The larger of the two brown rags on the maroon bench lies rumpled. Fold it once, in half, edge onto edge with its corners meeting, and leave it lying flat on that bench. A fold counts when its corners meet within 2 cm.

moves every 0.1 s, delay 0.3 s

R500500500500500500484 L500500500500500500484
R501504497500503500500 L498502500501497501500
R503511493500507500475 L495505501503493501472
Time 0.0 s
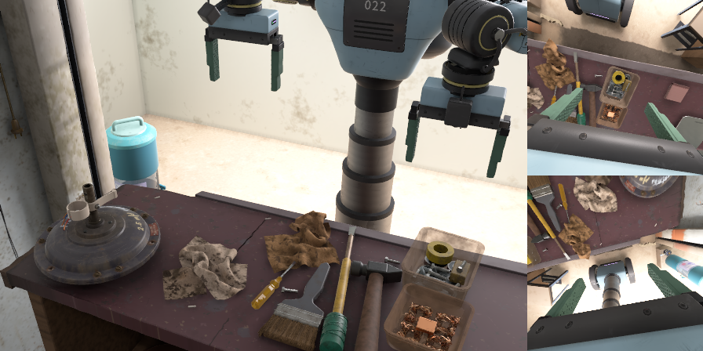C531 R494593483500600501408500540110e455548547 L573608436500600500591500458110e641562467

R505520486500511500500 L492510502505490502500
R507527480500514500483 L489514503507488502483
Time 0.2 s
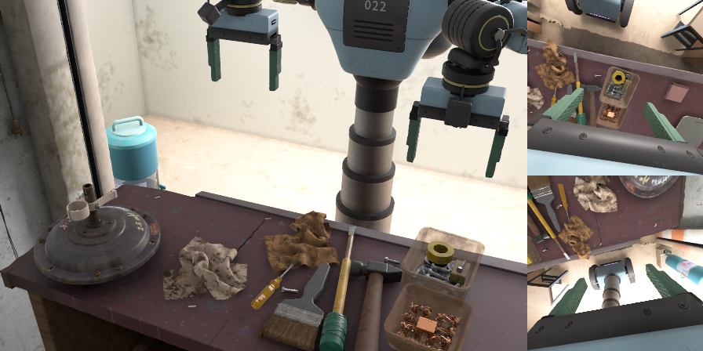C531 R494593483500600501409500541096e455548547 L573608436500600500591500459099e641562467

R509532477500515500500 L487517503508486503500
R510536475500516500483 L485518503507485503483
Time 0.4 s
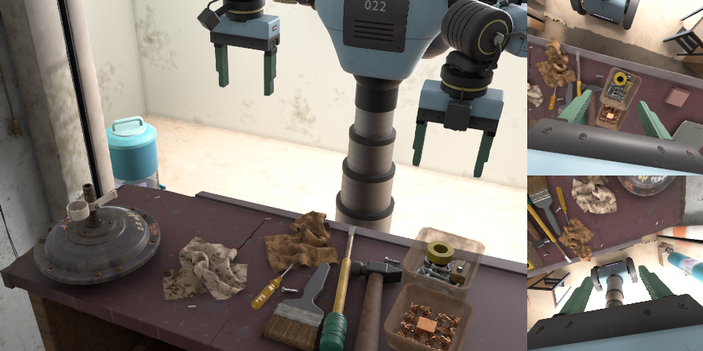C531 R495596481500600501411500546078e456548546 L572609436499600503593502464078e640563466

R510537474499517500500 L484519503507484503500
R509537474499518500483 L484519503508484503483
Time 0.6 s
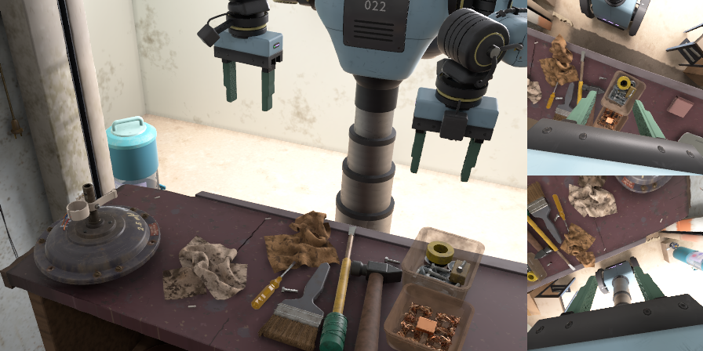C531 R497603477500600501417500556063e458551542 L570612437497600508596505474063e638565466

R510536474500518500500 L483519503509483504500
R510537474500518500492 L483519503509483504492
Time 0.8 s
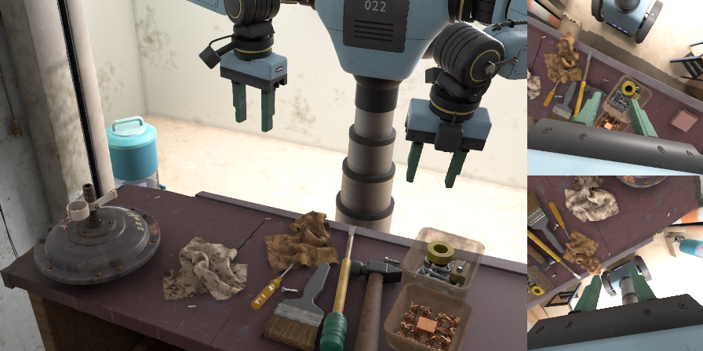C531 R499611471500600501424499566048e461554538 L566616437494599513599508485048e636567465

R510537474499518500500 L484518503508483504500
R509537474499518500500 L484518503508483503500
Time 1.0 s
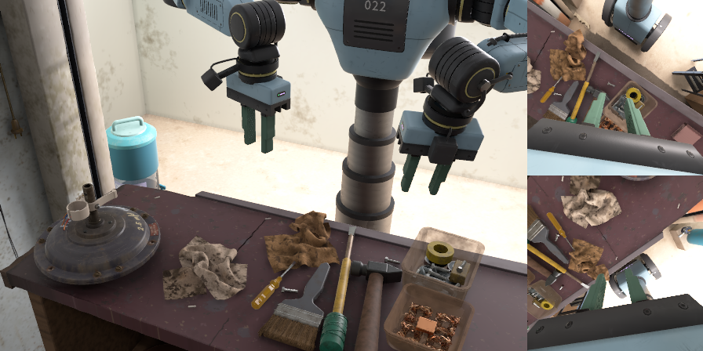C531 R501618466500600501434499575032e465558533 L563620438489598518599511498032e634570465

R509536475499517500500 L484519503508484503500
R510536475499516500500 L483519502508484503500e494510501
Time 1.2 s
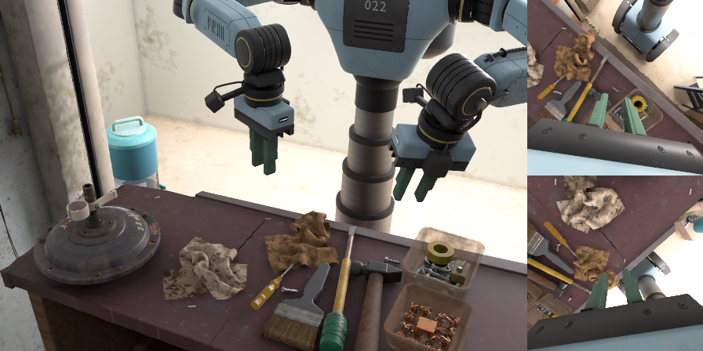C531 R503626460500600501445499583026e470563529 L559624439484596523598514512026e632573465

R508535478500515500500 L484517502507485503500
R507532482500514500500 L487514502507486503500
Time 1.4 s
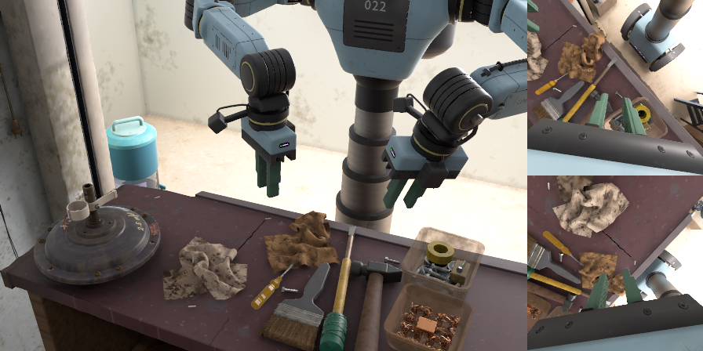C531 R505634455500600501456500590026e476568525 L556628440479594527596514525026e631576465

R505526486499511501500 L490511502506487503500
R504520490499508501500 L492508501505489503500
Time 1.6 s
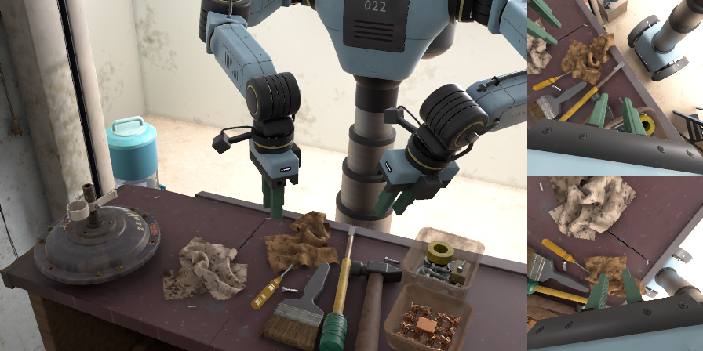C531 R507642450500600500467500594026e483573521 L552632440474592529592515537026e629579465

R502512495500505500500 L495504500504492502500
L498502500
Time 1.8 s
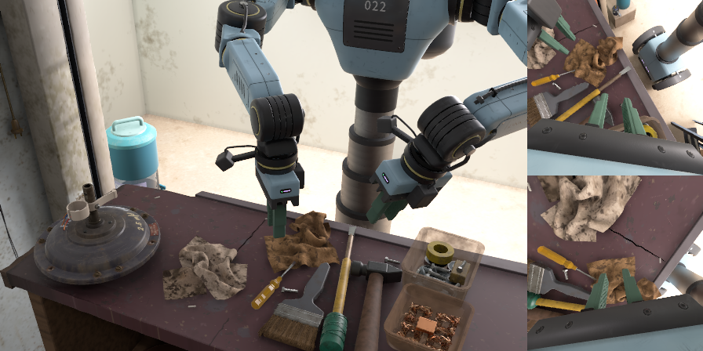C531 R508649446500600501477499597026e491578518 L549635440469590531587514547026e628581465

R500501499
hold
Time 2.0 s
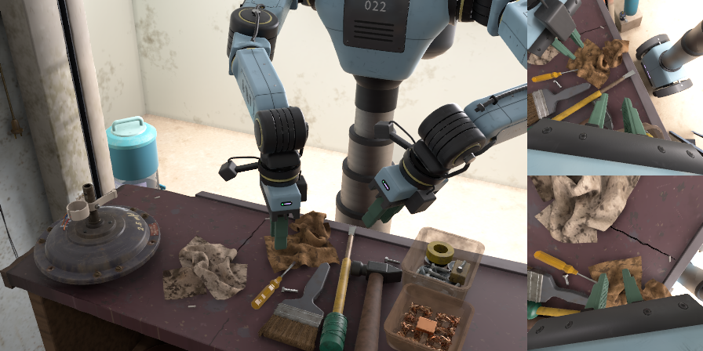C531 R509652444500600500482500598026e497581517 L548637441465588532583514554026e629583466

hold
hold
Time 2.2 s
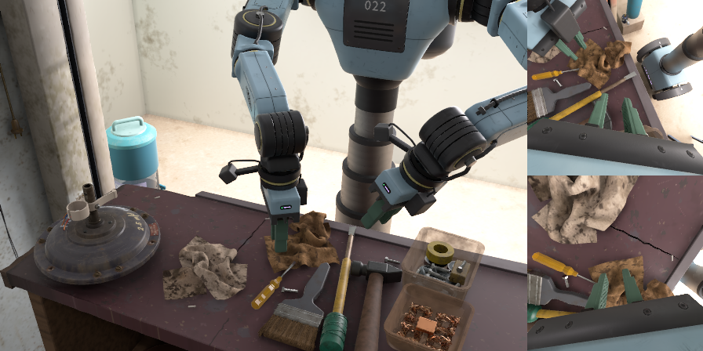C531 R509653444500600501483499599026e499582517 L547637441464588532582514555026e629583466

R500502501
R500507502499499500500
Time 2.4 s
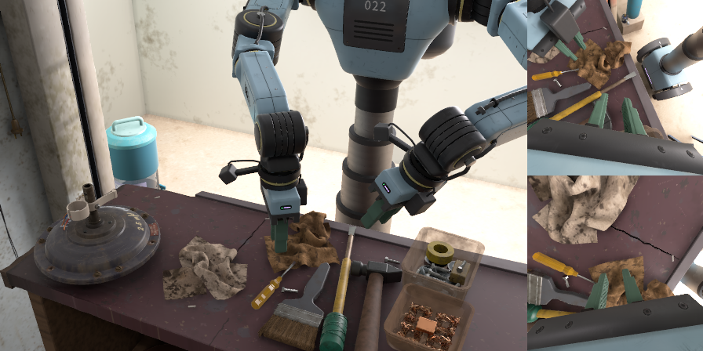C531 R509653444500600500483500598026e499582517 L548637441464588532582514555026e629583466

R501510502
R501510502500499500500
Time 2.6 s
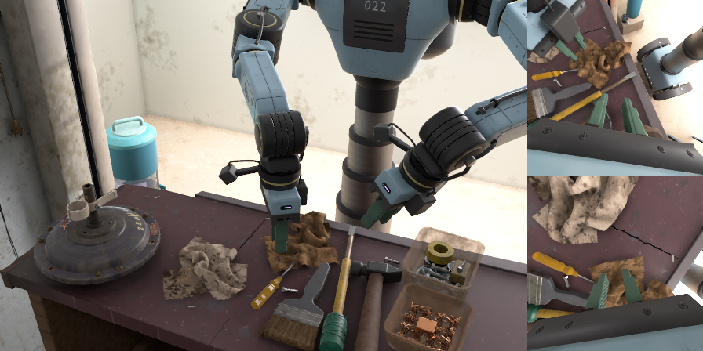C531 R509653444500600500483500598026e499582517 L548637441464588532582514555026e629583466

R501508501
R500507501
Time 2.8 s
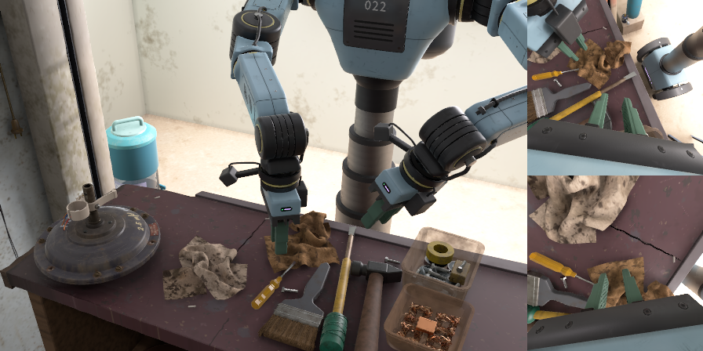C531 R509655445500600500482500598026e498583517 L548637441464588532582514555026e629583466

R500505500
R500503500
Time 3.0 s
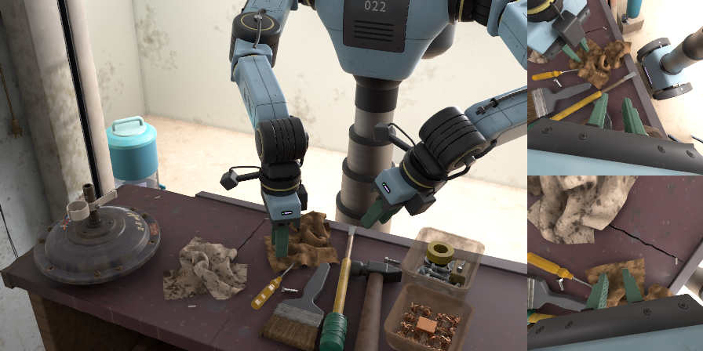C531 R509657445500600500481500598026e498584517 L548637441464588532582514555026e629583466

R500502500
hold
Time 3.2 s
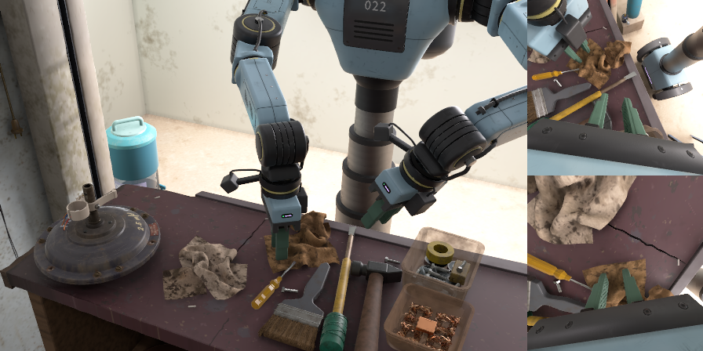C531 R509658445500600500481500598026e498585517 L548637441464588532582514555026e629583466

R495502504500503500500
R487502509500507500500
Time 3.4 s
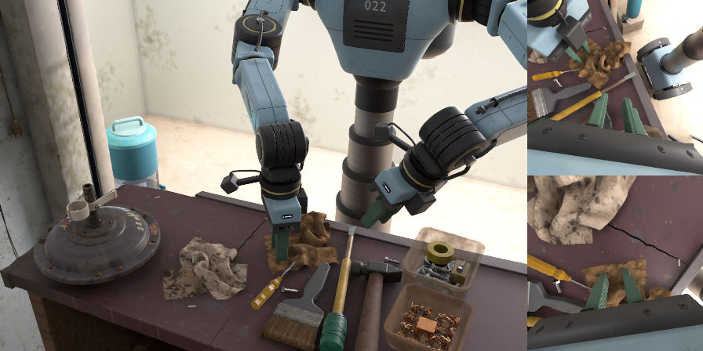C531 R509658445500600500481500598026e499585517 L548637441464588532582514555026e629583466

R479502515500512500500
R475502519500515500500
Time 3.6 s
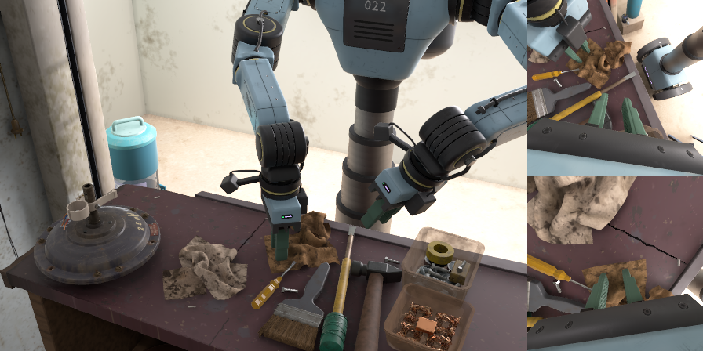C531 R509658445500600500482500598026e499585517 L548637441464588532582514555026e629583466

R473502520500516500500
R472502520500517500500
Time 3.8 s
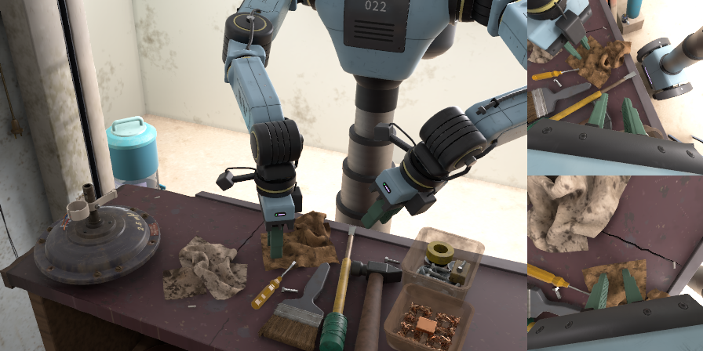C531 R506658447500600500488500599026e494584518 L548637441464588532582514555026e629583466

R472502520500518500500
R472503520500518500500
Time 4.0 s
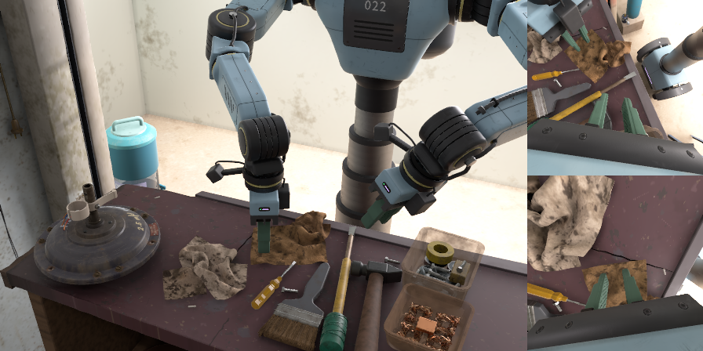C531 R501658451500600499499501600026e486583521 L548637441464588532582514555026e629583466

R472503520500516500500
R471503520501515500500
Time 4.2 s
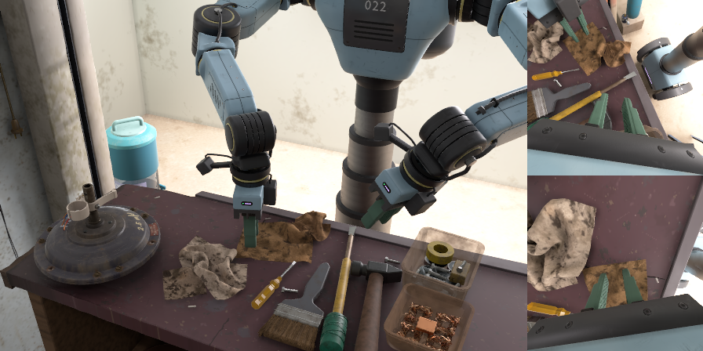C531 R495658455500600499512501599026e478582524 L548637441464588532582514555026e629583466

R471503519501513500500
R471503519500510500500
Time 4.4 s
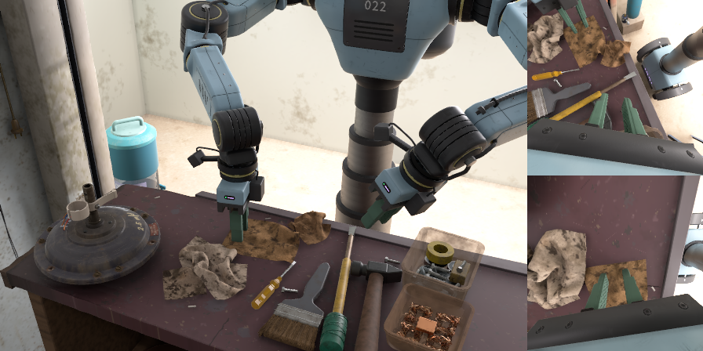C531 R490658459500600499524501597026e472581528 L548637441464588532582514555026e629583466

R473503517500506500500
R476503515
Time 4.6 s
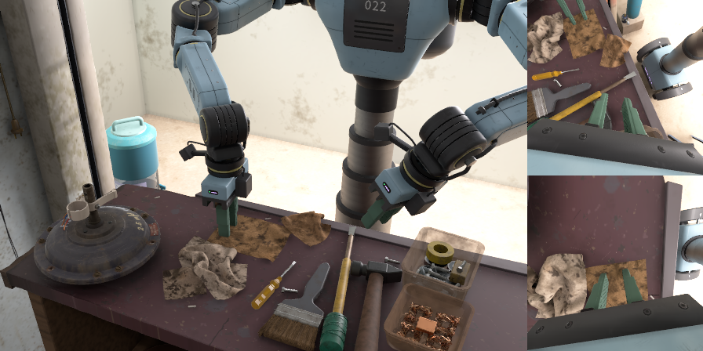C531 R484658463500600500534500594026e467581532 L548637441464588532582514555026e629583466

R484503510
hold
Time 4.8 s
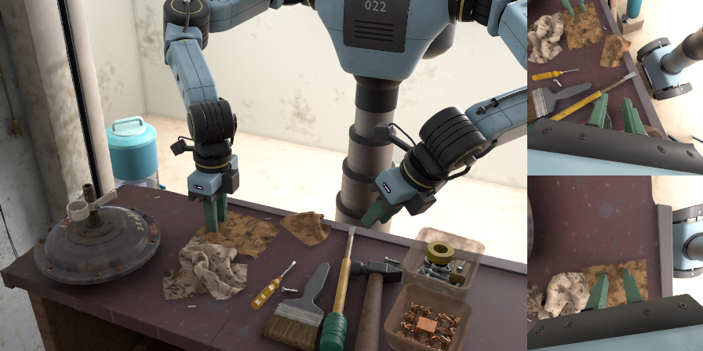C531 R478658467500600499540501592026e462580536 L548637441464588532582514555026e629583466

hold
R498502501 L498500500
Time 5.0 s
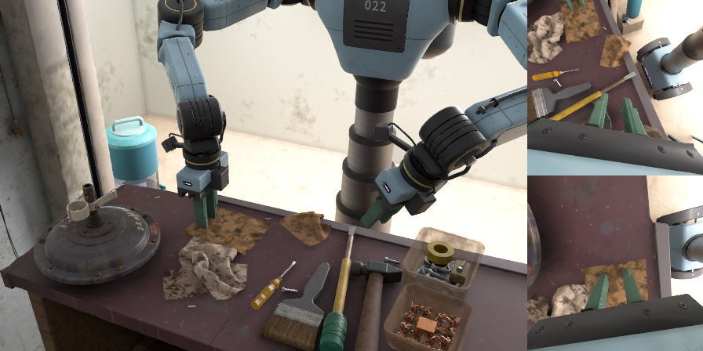C531 R474658470500600499541500591026e459580539 L548637441464588532582514555026e629583466

R498499501 L490502503502497501500
R499495501500500500500 L479505507504493502500
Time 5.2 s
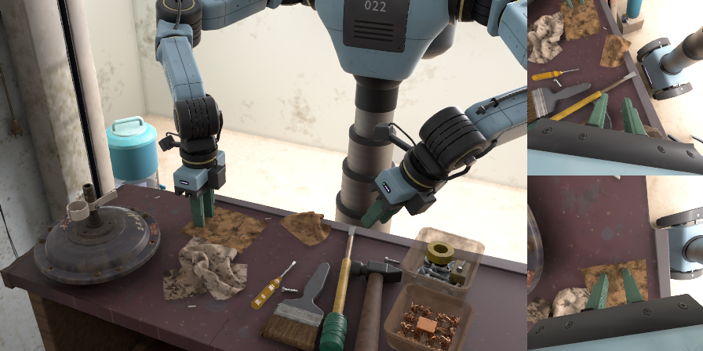C531 R473658470500600499541500591026e458580540 L548637441464588532582514555026e629583466

R501494499498501495500 L467508511505490502500
R503495498495502490500 L458510514505489502500
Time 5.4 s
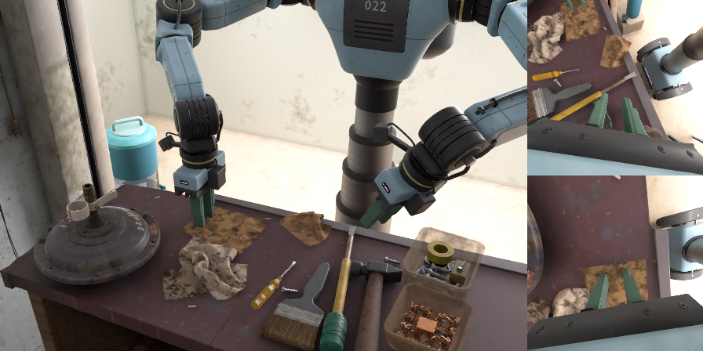C531 R473658470500600500541500591026e458580540 L547637441464588532582514556026e629583466

R501498500493502487500 L452511516506489502500
R498499501493502485500 L450511516507488503500e467508505
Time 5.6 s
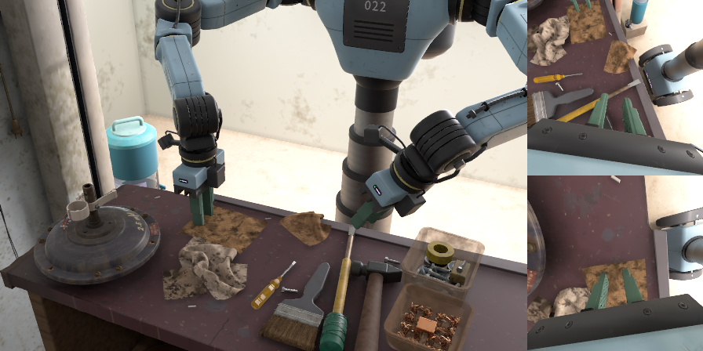C531 R473657470501600499541500591026e457579540 L542638443460586533578513561026e627585466

R496499501493502485500 L450512516507487503500
R495500501493502485500 L450512515506487503500
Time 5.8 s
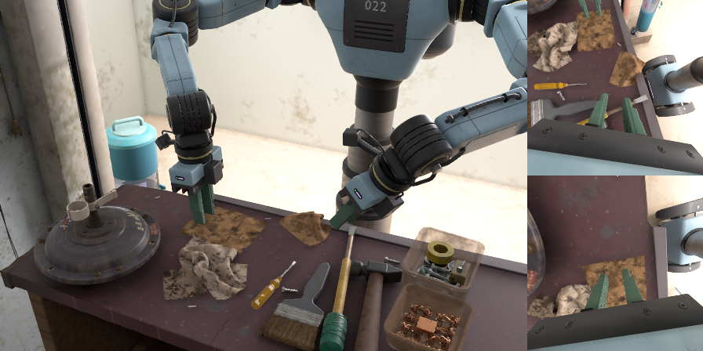C531 R474656470509599495542501591026e456580542 L532640446456584533573511568026e621587467

R496500502494502488500 L450512515506488503500
R497500501496502491500 L452512515506488503500
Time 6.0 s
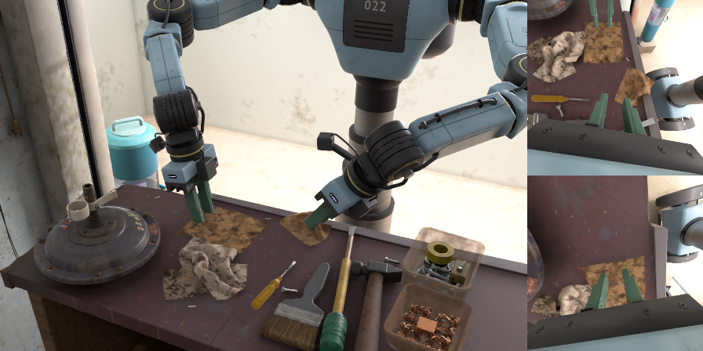C531 R473656470521597490544500590026e453581546 L521643449452581533566509575026e614589468

R500500500498501495500 L458513515505489502500
R500501500 L465514513505490502500
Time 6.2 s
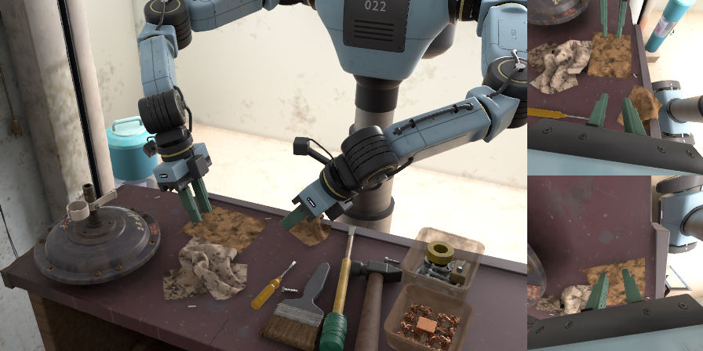C531 R472656470530594484545500589026e450584550 L510645453447579532559506581026e607591470

L474512511503493502500
L482510508502496501500
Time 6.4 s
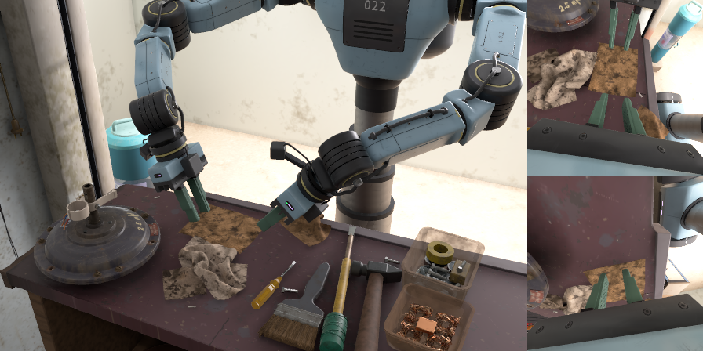C531 R472656470535592482547500588026e449585553 L500648456443576531551503586026e599594473

L491506504
L497502501500499500500
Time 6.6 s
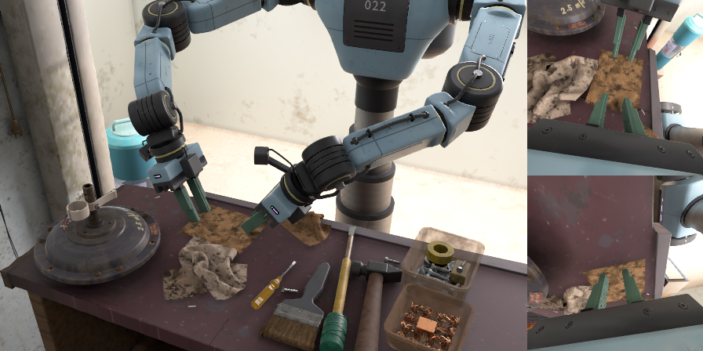C531 R472656470536592482547500588026e449586553 L493651459440574530546501589026e592596477

hold
hold
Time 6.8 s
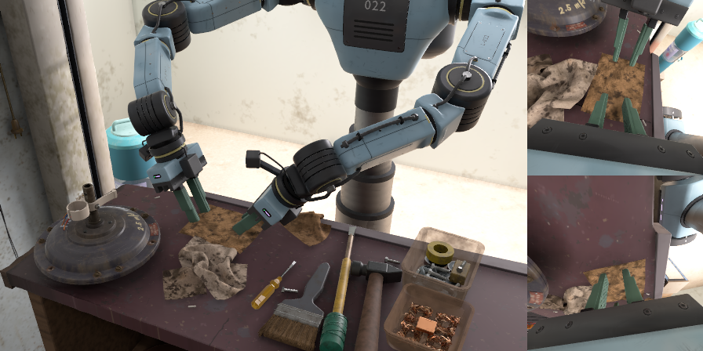C531 R472656470536592482547500588026e449586553 L490653461439574530544500590026e589597479

R501500500
R503501498 L501502498
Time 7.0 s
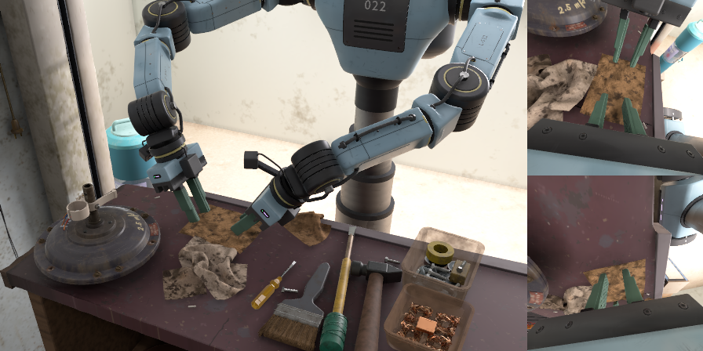C531 R472656470536592482547500588026e449586553 L490653461439574529543500590026e588598479

R506503496 L502505497
R507504496 L502506497
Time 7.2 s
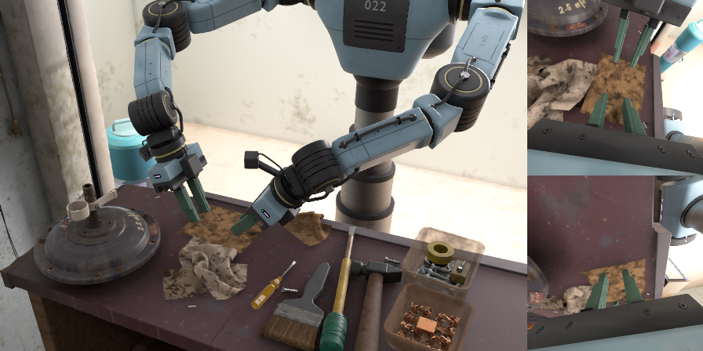C531 R472656470536592482547500588026e449586553 L490653461439574529543500590026e588598479

R506503497 L501505498
R503503498 L500504499
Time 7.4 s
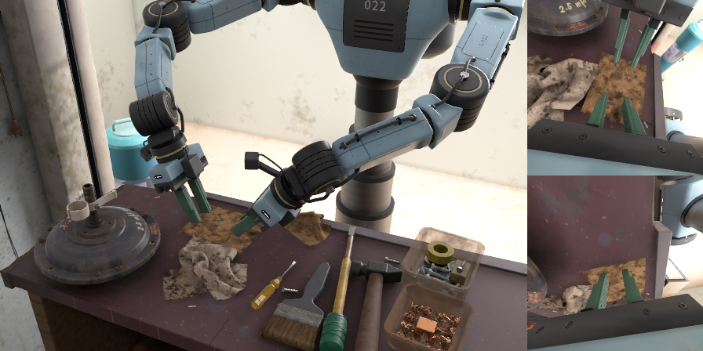C531 R473656470536592482547500588026e449586553 L490654460439574529543500590026e588598479

R502503499 L499504500
R501504500 L498504500
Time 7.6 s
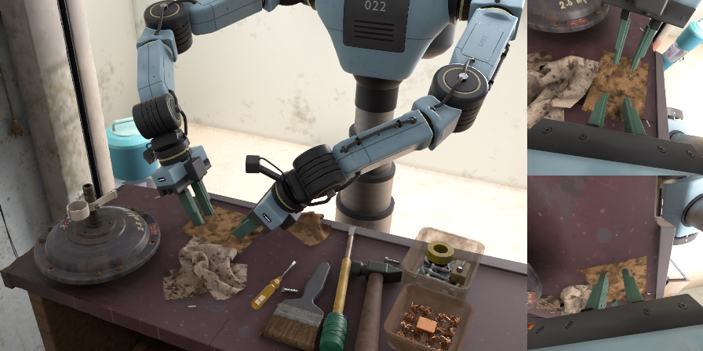C531 R474657469536592482547499588026e450586552 L491655459439574529543500590026e588598480

L498504501
R500503500 L499504501500500500500
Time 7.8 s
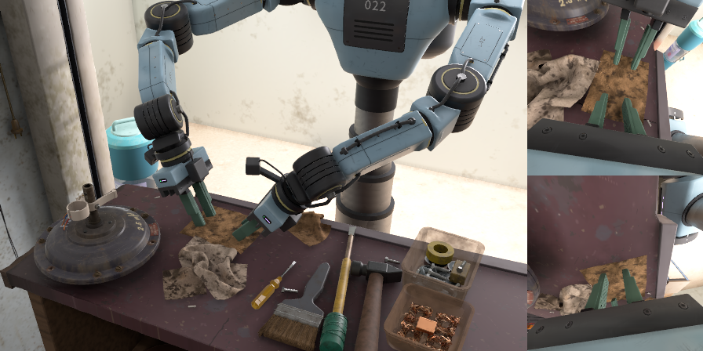C531 R475657469536592482547500588026e450587551 L490656459439574529543500590026e587599480

hold
L500503500
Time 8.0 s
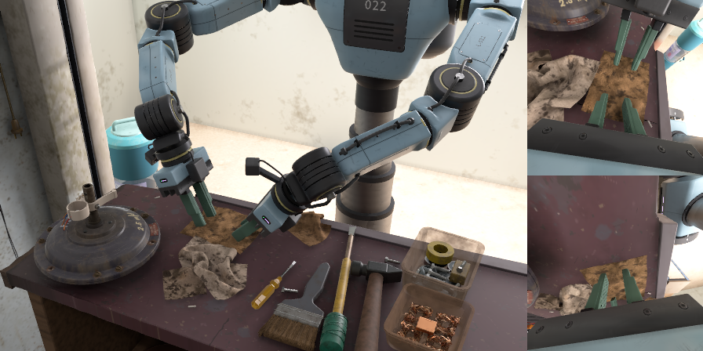C531 R475657469536592481547500588026e451587551 L490656459439574529543500590026e586599481

hold
hold
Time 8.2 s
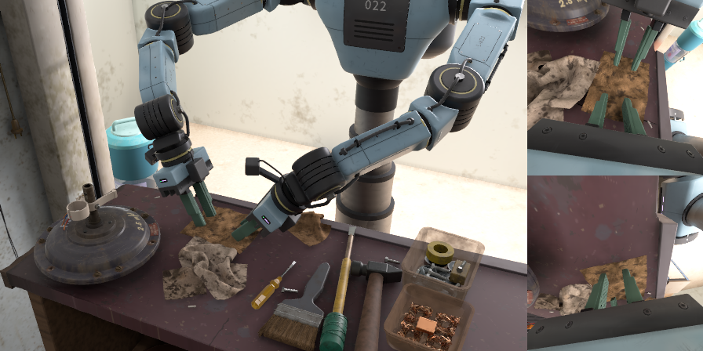C531 R475657469536592481547500588026e451587551 L490656459439573529543500590026e586599481

R500503500500500500492 L500503500500500500492
hold
R500503500500500500492 L500503500500500499492
R500503500500500500492 L500503500500500499492
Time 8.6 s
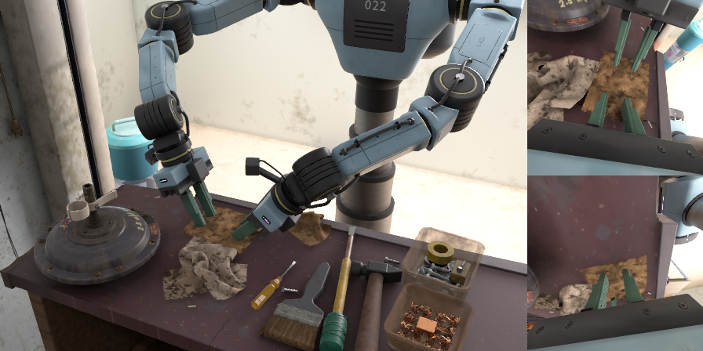C531 R475657469536592481547500588026e451587551 L490656459439573529543500590026e586599481

R500503500500499500494 L500503500500500499494
L500503500500500500496
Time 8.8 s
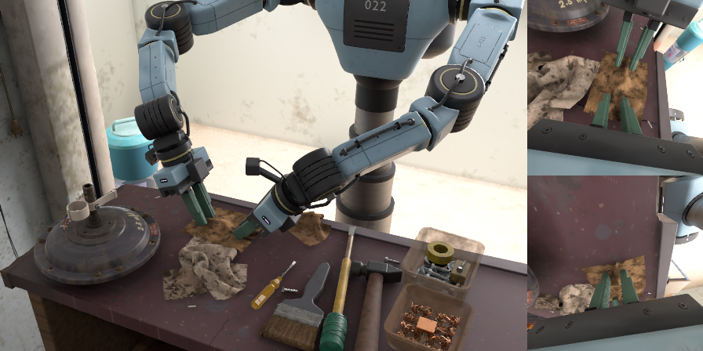C531 R475657468536592481547500588014e451587551 L490656460438573529543500590014e586599481

R500503501500500500497 L500503500500500500497
hold
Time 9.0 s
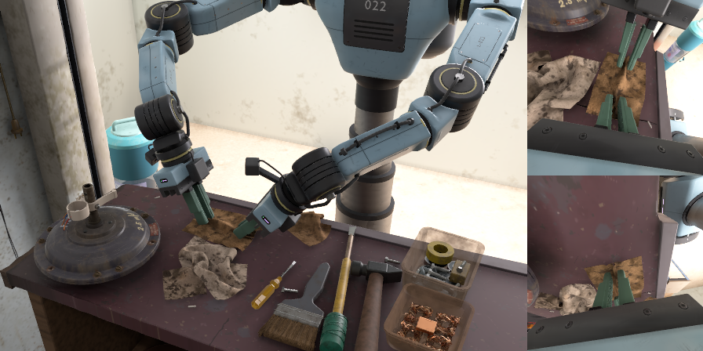C531 R475657468536591481547500588006e451587551 L490656460439573529543500590006e586599481

hold
hold
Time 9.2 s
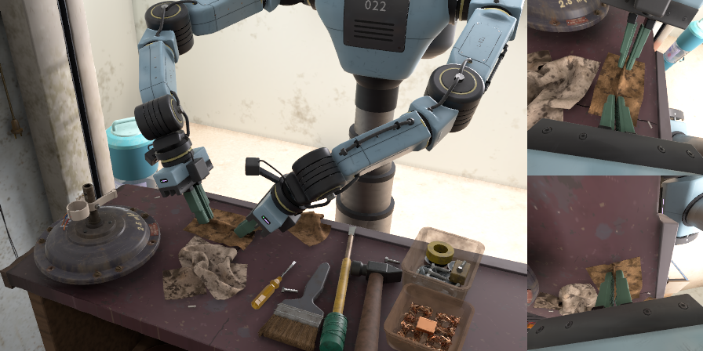C531 R475657468536591481546500589002e451587551 L490656460438573529543500590002e586599481

R499503500501500500497 L500503500500500499497
hold
hold
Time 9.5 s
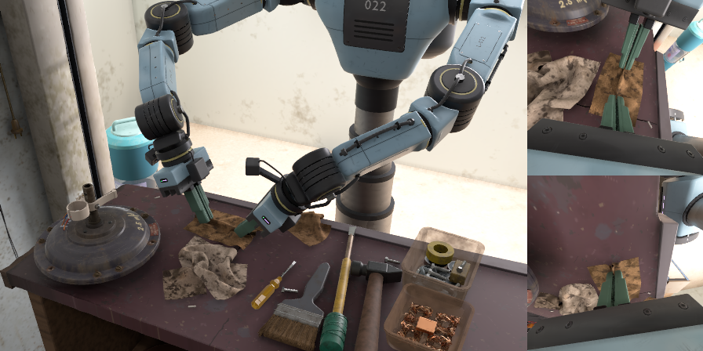C531 R475657468536591481546500589002e450587551 L490656460438573529543500590002e586599481

R499498501497500502500 L500498499497500501500
R498493501494500504500 L501492499494500503500
